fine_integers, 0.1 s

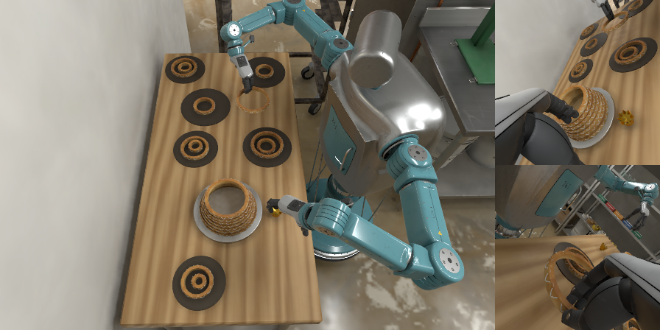R 382 -353 975, -2 11 -99, -7 99 12, 7, tips 15 35 124, 21 55 126, 5 57 125. L 448 276 1084, 0 0 -100, -51 86 0, 96, tips 15 10 124, 21 -102 126, 4 -104 126. Base. Camera 679 612 1976, -16 -51 -84, -96 29 1
38178,-35292,97545,1126,-31196,-1806,661,1484,3480,12405,2095,5539,12552,466,5742,12501,44833,27644,108393,-8286,30274,61,9600,1482,1032,12359,2107,-10165,12557,382,-10405,12557,0,0,0

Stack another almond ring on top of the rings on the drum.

40633,-30049,98548,462,-31364,-2034,0,1642,5017,11934,2014,4433,12125,475,5282,12290,44817,27655,108373,-8285,30273,45,9600,1489,1025,12365,2110,-10358,12489,389,-10351,12562,-3,10,0
